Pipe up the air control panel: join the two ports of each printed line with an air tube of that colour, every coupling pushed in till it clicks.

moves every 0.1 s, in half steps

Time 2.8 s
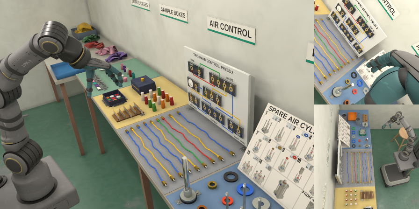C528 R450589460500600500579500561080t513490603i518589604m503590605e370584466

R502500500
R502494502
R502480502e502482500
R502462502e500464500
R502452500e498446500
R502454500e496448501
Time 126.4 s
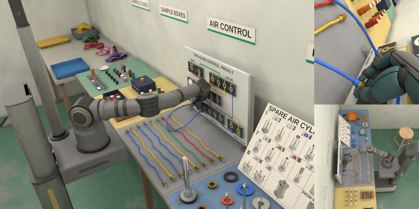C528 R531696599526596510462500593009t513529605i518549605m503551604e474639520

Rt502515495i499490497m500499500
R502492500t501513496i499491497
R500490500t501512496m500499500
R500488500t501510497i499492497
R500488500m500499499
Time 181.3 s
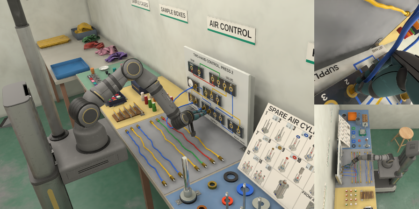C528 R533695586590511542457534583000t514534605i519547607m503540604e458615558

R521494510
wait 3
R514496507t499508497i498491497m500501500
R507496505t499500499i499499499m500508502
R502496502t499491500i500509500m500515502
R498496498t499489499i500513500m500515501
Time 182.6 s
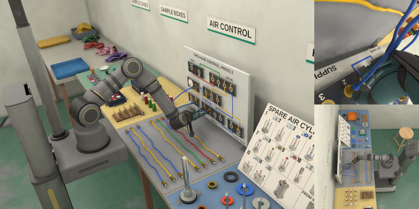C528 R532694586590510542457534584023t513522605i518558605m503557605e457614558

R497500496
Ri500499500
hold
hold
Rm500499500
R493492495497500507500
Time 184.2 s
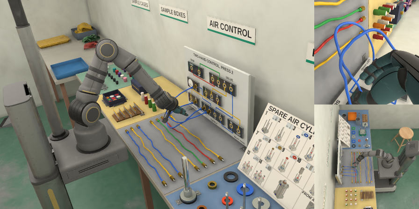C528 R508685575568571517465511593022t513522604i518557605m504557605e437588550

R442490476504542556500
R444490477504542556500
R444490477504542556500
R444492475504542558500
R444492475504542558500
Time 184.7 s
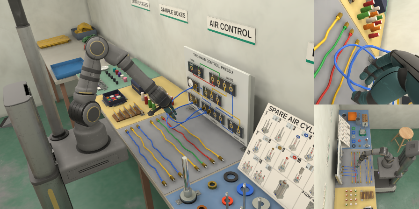C528 R495684569538592503491500600022t513522604i518557605m504557605e430582543

R444494475504542556500
R448494476503540554500
R452496477504536548500
R461496480503530542500
R472496485502522530500
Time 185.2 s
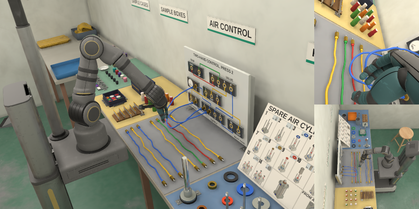C528 R485684565507600500515499599022t513522604i518557605m504557605e427580539

R484498493
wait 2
R502500500
hold
B500501500
B500509500
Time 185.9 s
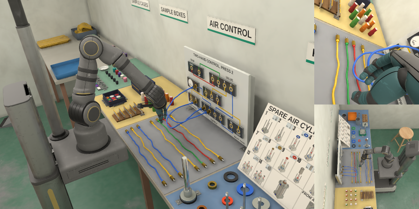C528 R482683564500600500521500598022t513522604i518557605m504557605e426580539

B500523500
B499539500
B499552501
B499560501
B500561501
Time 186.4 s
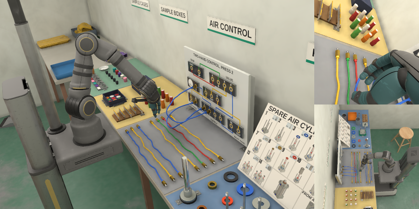C528 R475683578500600500521500598022t513522604i518557605m504557605e417580556

B500556500
B499546500
B499531500
B500515501
hold
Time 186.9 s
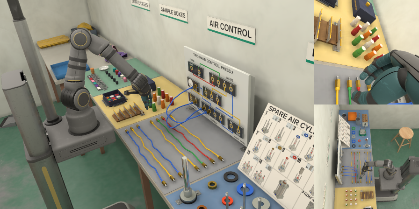C528 R464683600500600499520501598022t513522604i518557605m504557605e408580574

hold
hold
hold
hold
hold
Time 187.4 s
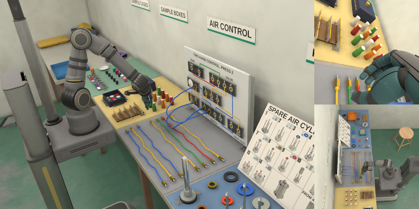C528 R464683599500600500520500598022t513522604i518557605m504557605e408580574

R497516513500516500500
R497534525500534500500
R513550542500554500500
R539554551500566500500
R570554559500572500500
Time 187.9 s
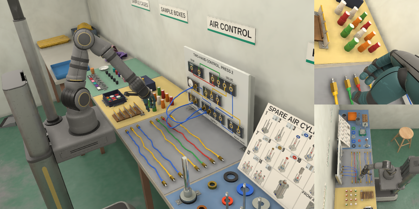C528 R467691606500600500547500588022t513522604i518557605m504557605e409581578

R593550562500574500500
R605546562502574500500
R607542561502572498500
R595534554502564498500e530556563
R579526543502552498500e524548548
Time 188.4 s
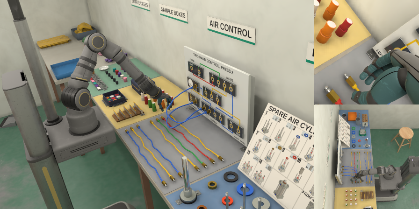C528 R486700618499600500583501555022t513522604i518557605m504557605e417592592

R551514528502534498500e514532530
R528506515e507518515
Re502506508
hold
hold
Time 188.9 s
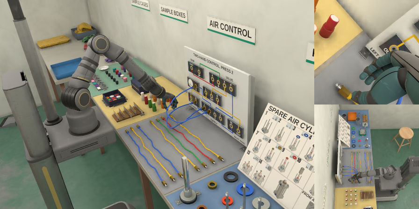C528 R491702621500600500589500546022t513522604i518557605m504557605e419596596

hold
R501518496501500506500
R501538494504500509500
R501556494504500511500
R501560496e524544526
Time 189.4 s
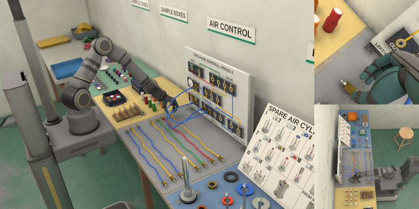C528 R491707620496600502589503546022t513522604i518557605m504557605e422598596

R500554498e514542530
R500542498500498502500e506536529
R500526500e502524520
Re500512510
hold
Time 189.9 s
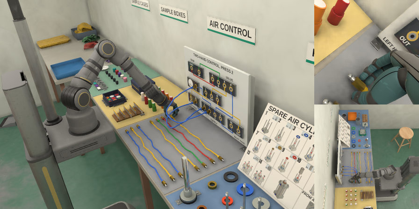C528 R491713620495600503589503546021t513522604i518556605m504556604e424604601

Rm499501501
hold
Ri500502500m499502501
Rt500505500i500496500m500497501
R498510498
Rt500505500i500497501m500497501
Rt500505500i500495500m500496501
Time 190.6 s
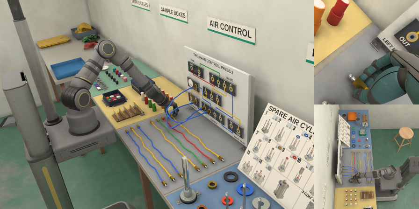C528 R491713621495600503588503546015t513526605i517553606m503554605e424604601

R493510497m500496500
Rt500501500i500498500m500499500
Rt501507498i500494498m500498499
Rt501514495i500489496m500497499
R502500500500500500500t502518493i500485495m500495498
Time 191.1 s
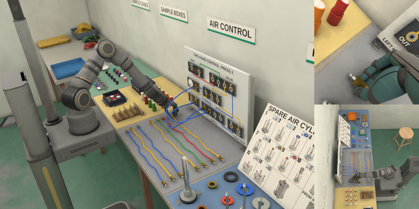C528 R491713621495600503589503546010t513530604i517554606m503552605e423604601

hold
Ri499484494m500494498
hold
Rt501514495i499488496m500496498
Rt501506498i500496499m500499500
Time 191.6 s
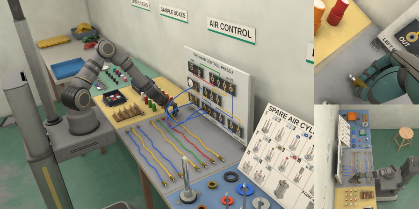C528 R491713621496600503589503546009t513529604i517551605m503550604e423604601

Rt500501500i501501501m500501501
Rt500499499i501502500m500502500
Rt500499500i501503500m500503500
Rt500498500i500503500m500503500
Rt500497500i500504500m500504500
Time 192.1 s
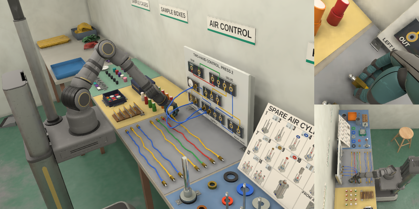C528 R491713621496600503589503546014t513527604i518555606m503554605e423604601

Ri500504500
Ri500504500
Ri500501500
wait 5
R498492498498500502500
R495482497
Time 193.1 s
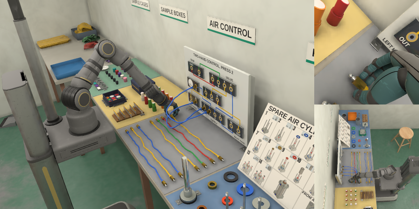C528 R491713621495600503589503546019t513525604i518558606m503556605e424604601

R495466497t500499500
R497454496t500498500
R500446500i500499500
R500448500
R500462500t500499501
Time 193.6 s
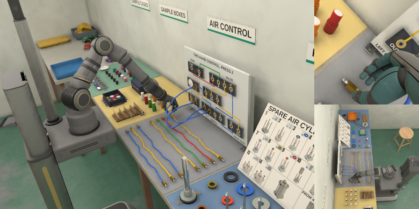C528 R491704621495600502589504546021t512523604i518557606m503556605e423596594

hold
hold
R502498500
hold
hold
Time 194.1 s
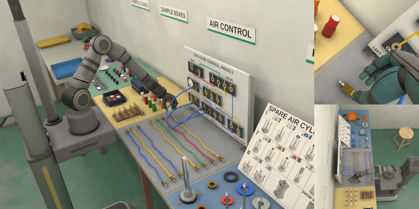C528 R491702621495600502589504546021t512522605i518557606m503556605e422595591

hold
R506518501499500504500
R513536503499500506500e525528511
R515554505497500507500
R511558504
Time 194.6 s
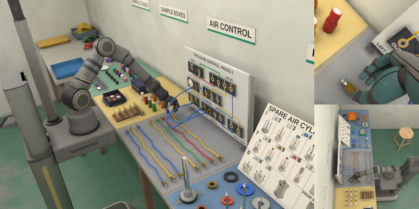C528 R492708621492600501588507546021t512522605i518557606m503556605e426598593

R505552503498500502500
R502540500
R502524500
hold
Rm501501501
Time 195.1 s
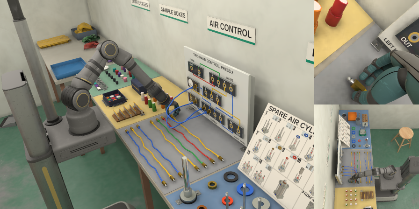C528 R493713622492600501588507546020t512522605i518555605m503555604e428603597

Ri499502500
Rt501500499m501502501
hold
Rt500502500i500497501m500497501
Rt499500500
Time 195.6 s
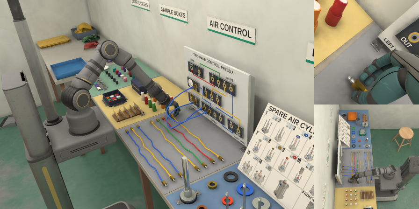C528 R493713622492600501588507546019t513523604i518554605m504554605e428603597

Rt500499500m500497501
Rt500499500i500495500m500496500
Rt500502500i500498500m499500500
Rt501509498i500494498m500499499
Rt501516496i500490496m500497498
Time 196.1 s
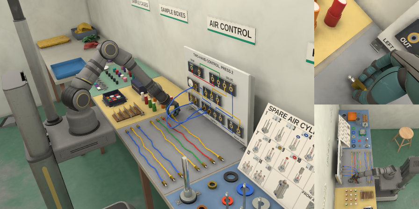C528 R493713622492600501588506546016t513524604i518553606m503552605e428603597

Rt502519494i499486495m500494498
hold
hold
hold
Rt502514495m501495498
Ri500486495
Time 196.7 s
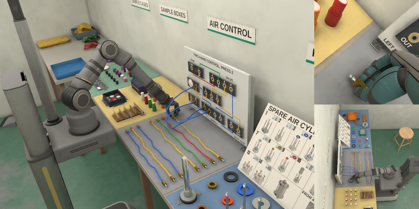C528 R493713622492600501588507546009t513529603i517552605m503550604e428603597

hold
hold
hold
R493486495
R486464491
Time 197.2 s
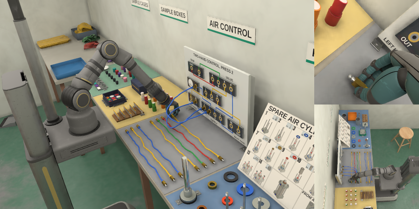C528 R493713622492600501588507546008t513529603i519551605m504550604e428603596

R460450474
R431450453
R403468437
R391480429500504502500e422452500
R393482429500518500500
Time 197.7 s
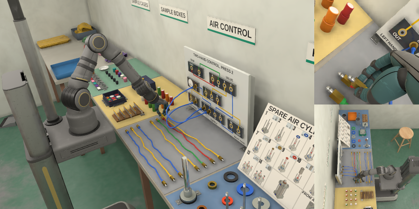C528 R477705611491600501589507545008t512528604i519549605m504549604e417592593

R404476434502534500500
R428470452502548500500t503516494i498489496
R457468468504556499500
R481466486504560499500
R495466497504560497500
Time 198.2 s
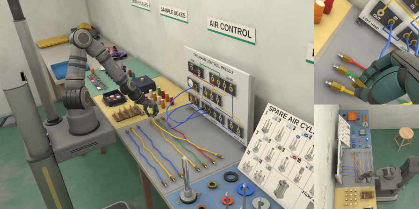C528 R466699603493600506599506513008t512529604i517550605m504549604e401586592

R504466501504560497500
R509466504504560497500
R518470508504562497500
R525474511502562498500
R536480517502562498500
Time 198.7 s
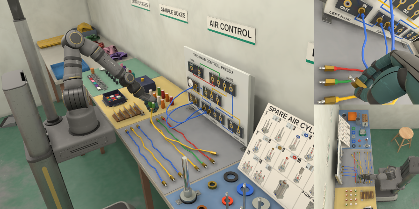C528 R468692605499599510595504470008t512529604i517550605m504549604e391587596

R545486521501560496500
R561492526503560495500e518548556
R574500531503560495500e535560560
R587506537503562495500e554570560
R597512543501560496500e568584559
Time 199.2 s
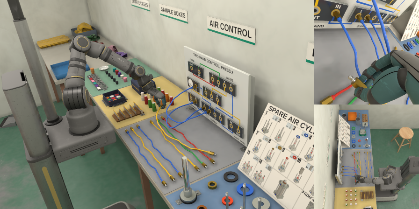C528 R480691610506599511577503437008t512529604i517550605m504549604e394598607

R602516548501558496500
R604520550501554496500
R595522545501546496500
R580520538500536498500
R552514526
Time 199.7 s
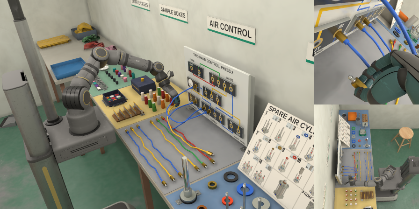C528 R500695620512599508549501413008t512529604i517550605m504549604e411617616

R527506513502510500500
hold
hold
R500498500
hold
